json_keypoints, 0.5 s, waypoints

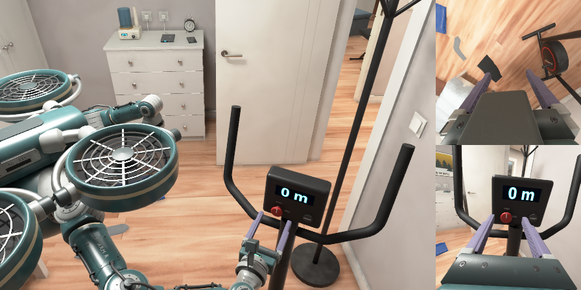R 360 -516 1167, 96 29 0, 29 -96 0, 62. L 342 -67 1111, 0 0 -100, 0 -100 0, 80. Camera -134 -776 1801, 60 55 -59, 68 -74 0
{"right": {"points": [244.6, -550.9, 1167.2, 347.8, -477.1, 1167.3, 371.4, -555.7, 1167.1]}, "left": {"points": [342.3, -67.3, 1231.4, 342.3, -117.2, 1111.4, 342.2, -17.2, 1111.5]}}

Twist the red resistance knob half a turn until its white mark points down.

{"right": {"points": [244.4, -551.1, 1152.4, 347.6, -477.4, 1152.6, 371.1, -555.9, 1152.4]}, "left": {"points": [342.5, -67.1, 1217.1, 342.4, -117.1, 1097.1, 342.3, -17.1, 1097.1]}}
